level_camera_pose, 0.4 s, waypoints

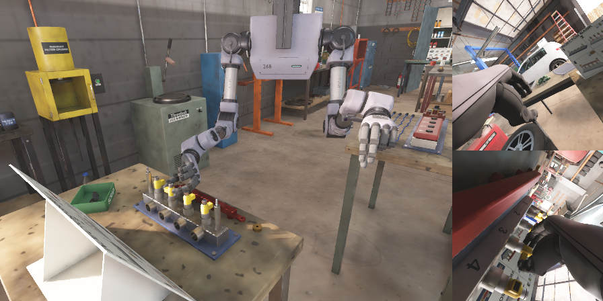R -174 404 678, -64 18 -75, 76 1 -65, 32, tips 15 22 124, 22 70 126, 5 69 126, -12 43 56, -28 40 51. L 329 270 568, -28 79 -55, 36 62 70, 36, tips 15 -22 124, 23 -72 125, 5 -72 125, -11 -40 66, -27 -37 59. Base. Camera 495, -1 38 92, 100 3 0
R456601420436518425576501435032t500500500i500500500m500500500r500500500l500500500 L582567392472579445536562570036t500500500i500500500m500500500r500500500l500500500 B500500500

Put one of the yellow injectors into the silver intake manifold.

R456601420438529427577501436037t500497500i500504500m500504500 L582567392472579445536562570035r500500499
